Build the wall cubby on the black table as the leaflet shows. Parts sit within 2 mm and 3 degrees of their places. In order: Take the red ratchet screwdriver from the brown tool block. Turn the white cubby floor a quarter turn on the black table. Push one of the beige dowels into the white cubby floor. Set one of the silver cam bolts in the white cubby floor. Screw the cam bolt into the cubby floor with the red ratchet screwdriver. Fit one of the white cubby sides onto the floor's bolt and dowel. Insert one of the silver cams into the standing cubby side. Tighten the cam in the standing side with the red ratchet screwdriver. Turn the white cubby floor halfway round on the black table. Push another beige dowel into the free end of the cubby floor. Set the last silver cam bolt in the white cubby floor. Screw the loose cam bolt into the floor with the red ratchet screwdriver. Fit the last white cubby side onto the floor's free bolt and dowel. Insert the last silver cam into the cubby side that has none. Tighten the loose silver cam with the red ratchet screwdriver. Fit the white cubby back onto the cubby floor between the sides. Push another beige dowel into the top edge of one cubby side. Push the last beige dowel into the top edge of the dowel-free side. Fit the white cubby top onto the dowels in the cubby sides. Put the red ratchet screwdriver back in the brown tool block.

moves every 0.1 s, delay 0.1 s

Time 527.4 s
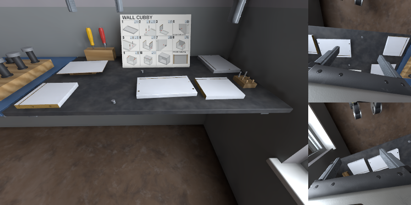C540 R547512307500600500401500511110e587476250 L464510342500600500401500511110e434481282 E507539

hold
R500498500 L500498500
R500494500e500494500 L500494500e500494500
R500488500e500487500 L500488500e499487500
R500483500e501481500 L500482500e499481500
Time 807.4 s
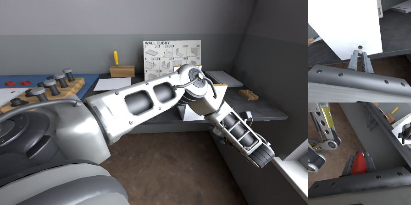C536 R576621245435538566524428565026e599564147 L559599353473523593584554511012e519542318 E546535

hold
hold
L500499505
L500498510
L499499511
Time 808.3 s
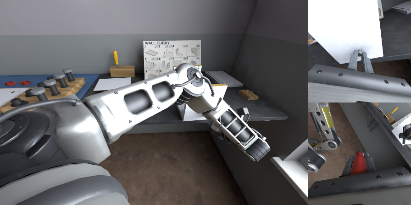C536 R576621245435538566524428565026e599564147 L559599358473523593584554511012e518542319 E546535

L499500505
L499500505
L499500506
hold
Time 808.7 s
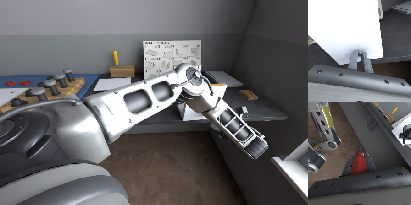C536 R576621245435538566524428565026e599564148 L559599359473523593584554511012e518542320 E546535

hold
L499500501
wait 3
L499499501
hold
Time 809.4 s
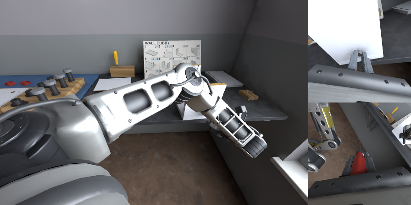C536 R576621245435538566524428565026e599564147 L558599360473523593584554511012e517542320 E546535

hold
L499500502
hold
L499501502
hold
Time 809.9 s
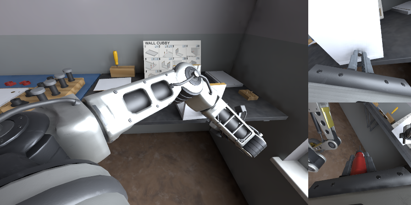C536 R576621245435538566524428565026e599564148 L558599360473523593584554511012e517541320 E546535

L500502501
hold
L501501502
hold
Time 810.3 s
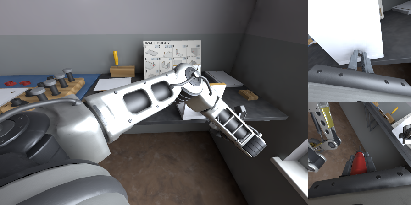C536 R576621245435538566524428565026e599564148 L558599361473523593584554511012e517542320 E546535

hold
L501499500
hold
L501498501
hold
L500498501500500500500
L499499501
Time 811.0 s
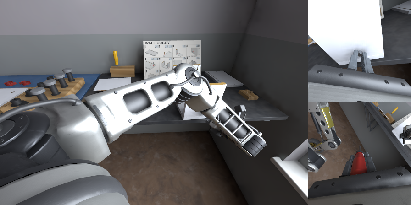C536 R576621245435538566524428565026e599564147 L558599361473524593584554511012e517542320 E546535

L499499502
L499499503
hold
hold
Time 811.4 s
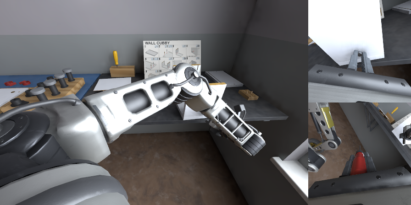C536 R576621245435538566524428565026e599564147 L558599362472524593584554511012e517542320 E546535

L500499501
Le502496498
hold
hold
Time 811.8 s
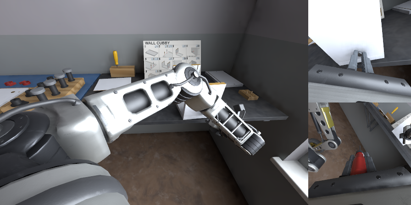C536 R576621245435538566524428565026e599564147 L558599362472524593584554511012e517541320 E546535

hold
hold
L500500500
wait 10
R503490512503497492500 L500500500500500500513
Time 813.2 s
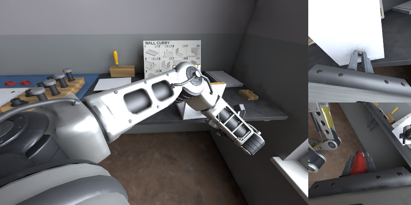C536 R576621245435538566524428565026e599564147 L558599362472523593584554511012e518541320 E546535

R505481526505493482500 L500500498
R505475539508489473500 L501500491
R503475546510487468500 L502500482
R501479550511486465500 L499499474497501498500
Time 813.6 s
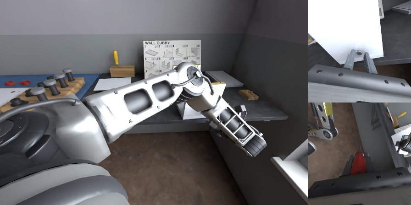C536 R577613257440550563494419559026e602565152 L559599360472523593584554511025e518541319 E546535

R499483550511486464500 L493499472493501494500
R498487548512486463500 L482496481485501486500
R497490547513485462500 L473491491477501479492
R495492546512485462500 L474478497472499475500
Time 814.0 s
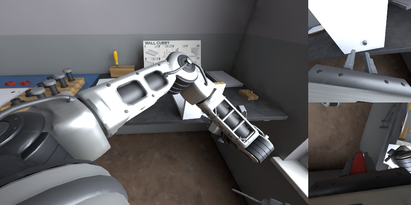C536 R576607276455565562448425541026e608570170 L555598351477536590589546504025e514536323 E546535

R495494544512485462500 L482466498470496474500e431467533
R495496541512485461500 L493453502469492475500e436472522
R495497539513485461500 L502446505468488476500e444480514
R495497537513485462500 L509442510469484477500e462487507
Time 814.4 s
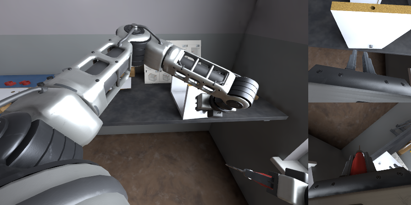C536 R574604297482571568406468509026e609574190 L548582350496579561600506499017e486523337 E546535

R495498534512485462500 L514443514471481479500e479491502
R494498532512486462500 L518449518473478481500e496492498
R494497530512486462500 L518457521474476483500
R494497526512485463500 L518468524476473484500
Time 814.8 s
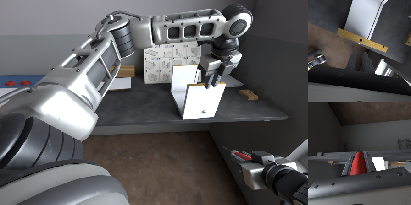C536 R571603311503560580403523487026e607576205 L554559356511596525593481531017e476518338 E546535

R494497524512485463500e495500516 L517481527478471485500
R495497521512485463500 L514498530480468486500
R494496519512486463500 L510512533481467486500
R494497516511486464500 L504529534483467487500
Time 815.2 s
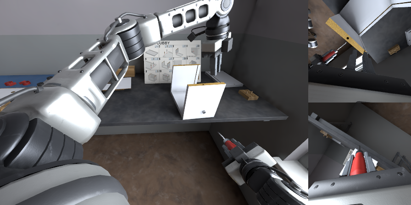C536 R568602321512540591434572477026e604577212 L560554368527596502565480574017e482519338 E546535

R494497514511486465500 L500541533485468488500
R495497511511487467500e499500503 L496550530488472490500
R494497508511487468500 L493554527490475491500e480529507
R495495507511486466500 L491556523492478492500e481526506
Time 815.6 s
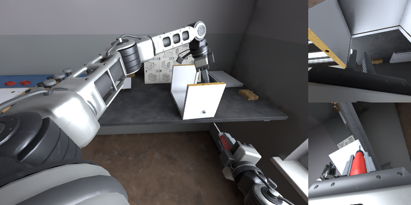C536 R565601327508518598482597483026e602578215 L560572381543590498524491597017e478531341 E546535

R495496505511486464500 L489556520493481493500
R496496503511487466500 L491548515495485494500
R497497501509489471500 L492537512496489496500
R498498500505493483500 L496520507498494498500
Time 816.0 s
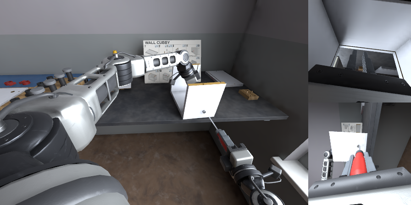C536 R563599328495503600528596499026e603577214 L556591388551586502499498600017e471542342 E546535

hold
R500499500501500500500
hold
hold
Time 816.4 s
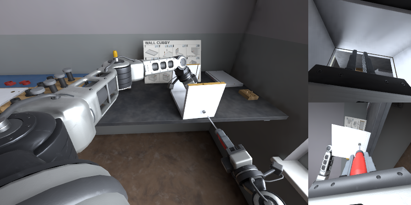C536 R563599329489499599542591505026e603577214 L555596390553585503493500600017e471545342 E546535

hold
hold
L499500499
R501499501
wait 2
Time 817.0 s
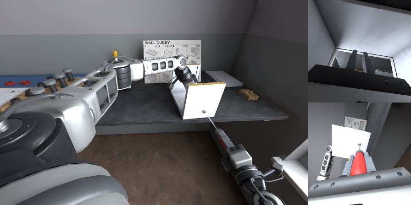C536 R563599329489499599541591506026e603577214 L555596390553585503494500600017e470545342 E546535

hold
L500510500
L500521500
L500524500
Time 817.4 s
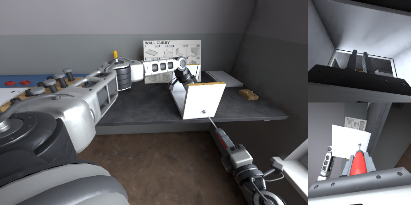C536 R563598329489499599541591506026e603577214 L555598390553585503494500600017e470545342 E546535

L500520500
L499518500
L499524500
L499525500
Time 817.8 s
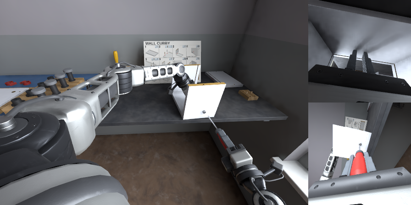C536 R563598329489499599542591506026e603577215 L555603391554584504494500600017e471549343 E546535

R501502502
hold
hold
R501502509499499500500
R500503516e496497512
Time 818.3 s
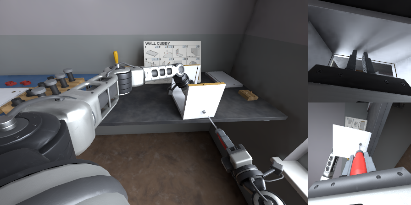C536 R563598329489499599542591506026e603578215 L555603391555583504494500600017e471550343 E546535

R500503517499499500500
R500504514499499500500
R500503513
R500502512
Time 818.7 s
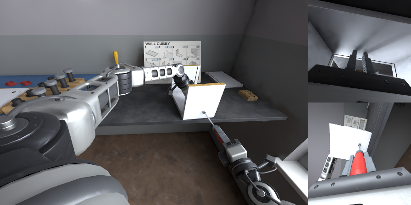C536 R563599335487499599542591506026e601577220 L555604391555583504494500600017e471550343 E546535

R500502512 L499526498
R500502512 L500526496
R501502512 L500526494
R500502514 L500526491
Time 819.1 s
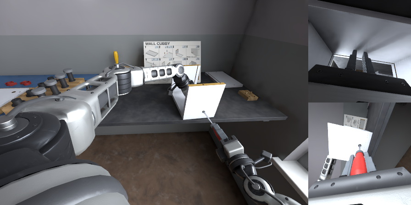C536 R562599338487499599542591506027e600578222 L555604391556583505493499600017e471550343 E546535

hold
hold
L501526489
hold
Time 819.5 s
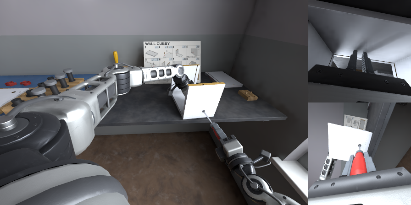C536 R562599339487499599542591507026e599578223 L555604392556583507492497600015e469550343 E546535

hold
R499501511496500524500
R499501511493500549500e490515499
R499501511491500559500
R499501511491500560500
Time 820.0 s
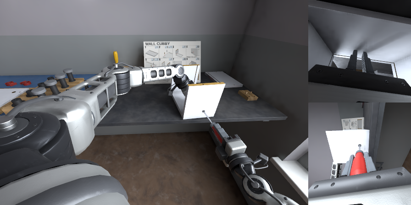C536 R562599339488499599510600502026e597582221 L555604392556583507492497600015e469550343 E546535

R499502509492499561500
R499502509492500561500
R498502509491500561500
R498502509491500560500
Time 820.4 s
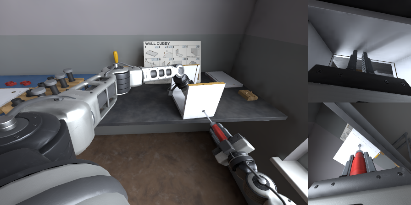C536 R562599340486500599430571490026e590592217 L555604392556583507491497600015e469549343 E546535

R498502509491500560500
R498502509491500561500
R498502509492499561500
R498502509492499559500
